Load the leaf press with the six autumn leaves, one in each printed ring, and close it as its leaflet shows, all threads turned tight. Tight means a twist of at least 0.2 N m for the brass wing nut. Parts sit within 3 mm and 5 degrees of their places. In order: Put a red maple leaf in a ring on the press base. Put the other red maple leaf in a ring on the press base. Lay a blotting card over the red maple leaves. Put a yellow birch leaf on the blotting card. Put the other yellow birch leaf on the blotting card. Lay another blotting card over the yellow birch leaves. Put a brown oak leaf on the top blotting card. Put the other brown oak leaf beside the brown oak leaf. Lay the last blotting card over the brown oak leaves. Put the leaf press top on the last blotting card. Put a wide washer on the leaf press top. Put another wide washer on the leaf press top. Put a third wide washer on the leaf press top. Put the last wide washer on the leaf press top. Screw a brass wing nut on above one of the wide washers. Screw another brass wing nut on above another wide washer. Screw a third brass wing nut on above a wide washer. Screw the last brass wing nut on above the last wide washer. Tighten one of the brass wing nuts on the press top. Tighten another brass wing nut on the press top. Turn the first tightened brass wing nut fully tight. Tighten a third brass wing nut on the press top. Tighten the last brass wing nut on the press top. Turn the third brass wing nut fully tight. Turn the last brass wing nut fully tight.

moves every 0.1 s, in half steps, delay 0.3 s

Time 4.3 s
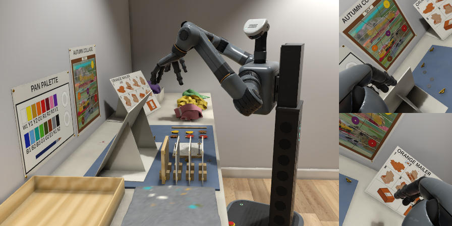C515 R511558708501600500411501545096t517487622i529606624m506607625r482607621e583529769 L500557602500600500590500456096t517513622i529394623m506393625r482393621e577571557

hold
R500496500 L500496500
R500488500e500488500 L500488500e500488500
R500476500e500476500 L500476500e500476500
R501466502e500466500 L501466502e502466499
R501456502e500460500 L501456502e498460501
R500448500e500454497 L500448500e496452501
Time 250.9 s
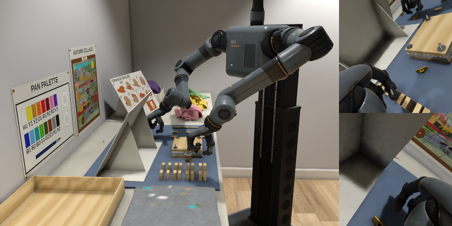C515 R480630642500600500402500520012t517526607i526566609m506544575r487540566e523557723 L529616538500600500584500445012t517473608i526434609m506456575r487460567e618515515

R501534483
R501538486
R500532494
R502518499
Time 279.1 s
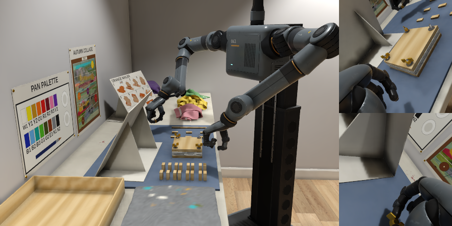C515 R483620656500600500412500453001t517533607i525556609m506544565r487541559e529528743 L545617551500600500584500445010t517472607i526435609m506456575r487459566e630513515

R581496428502464499500
R581496426499464498500
R581496426499464498500e479542463
R581498428500464500500e475542455
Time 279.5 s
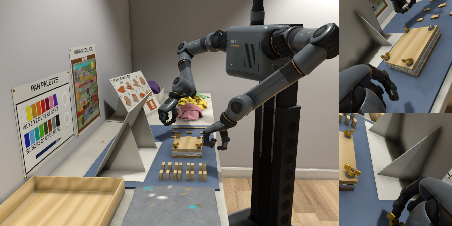C515 R501619640500600501428500431001t517533607i525556609m506544565r487541559e526535740 L545617551500600500584500445010t517472607i526435609m506456575r487459566e630513515

R580498427499464498500
R575500431499466498500
R561500445500472500500
R544500462500482500500
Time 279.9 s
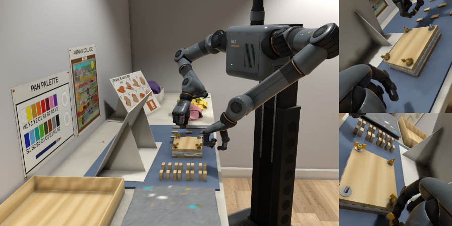C515 R521618622500600500452500412001t517533607i525556609m506544565r487541559e521547729 L545617551500600500584500445010t517472607i526435609m506456575r487459566e630513515

R524500479499490498500
hold
hold
hold
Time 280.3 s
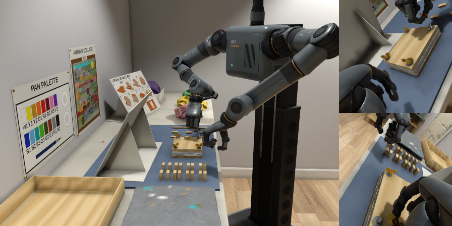C515 R532618612499600500467500406001t517533607i525556609m506544565r487541559e519553722 L545617551500600500584500445010t517472607i526435609m506456575r487459566e630513515

R502506496
R503512492
R503514495
R502512499
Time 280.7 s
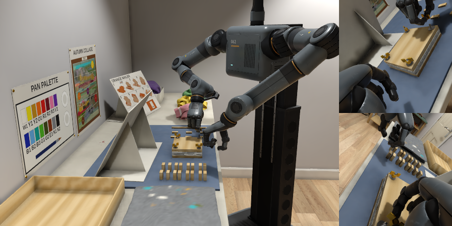C515 R534618611500600500469500405001t517533607i525556609m506544565r487541559e519554721 L545617551500600500584500445010t517472607i526435609m506456575r487459566e630513515

R498512501
R498512501
R500514500
R502516499
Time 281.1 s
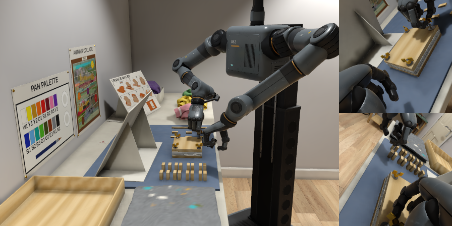C515 R534621610500600500469500405001t517533607i525556609m506544565r487541559e520556720 L545617551500600500584500445010t517472607i526435609m506456575r487459566e630513515

R500516500
R500514500
R500508500
hold
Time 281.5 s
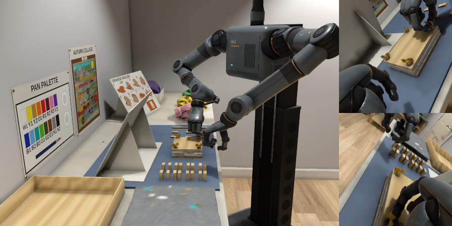C515 R534624610500600500469500405001t517533607i525556609m506544565r487541559e520557720 L545617551500600500584500445010t517472607i526435609m506456575r487459566e630513515

R498504501
hold
Rt500502500i500498499r500501499
Rt500501500i500499500r500500499
Rt500499500i500501500r500499500
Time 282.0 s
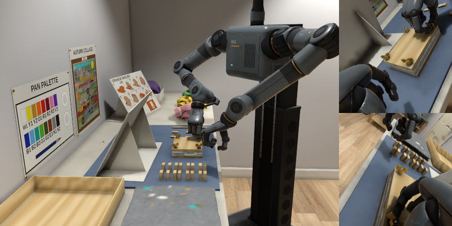C515 R534626610500600500469500405001t517532607i525556608m506544565r487542558e521558720 L545617551500600500584500445010t517472607i526435609m506456575r487459566e630513515

Rt500499500i500501500r500499501
Rt500498500i500502500
Rt500497500i500503500
Rt500494501i501508500m500500502r500500501
Rt500490500i501513500m500499505r500500504
Rt500486501i501516500m500499507r500499506
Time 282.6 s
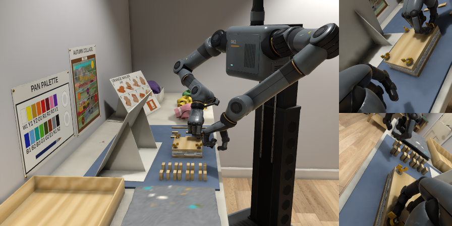C515 R534626610500600500469500405005t517530607i525558608m506544565r487541559e521558720 L545617551500600500584500445010t517472607i526435609m506456575r487459566e630513515

Rt500485508i501517506m500500506
Rt500484514i501518514m500500505r500500504
Rt500486514i501514515
Rt500492508i501514512m500500502
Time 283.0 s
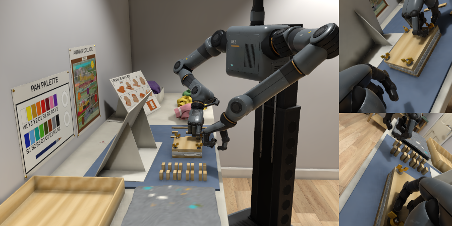C515 R534626611500600500469500405027t517516609i527575610m506543572r487540564e521558720 L545617551500600500584500445010t517472607i526435609m506456575r487459566e630513515

Ri501517507
Ri502521503
Rt500499500i502523500e495504488
R499524498i503526498 L498502494
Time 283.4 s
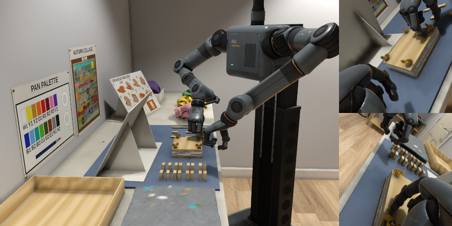C515 R534623611500600497469497405040t517503623i526575625m506543575r487541566e521557721 L546617552500600500584500445010t517472607i526435609m506456575r487459566e630513515

R497508500t500499500i502525497
R494488502i502521496
R489468515i501509498
R481460537503498500500i499494501
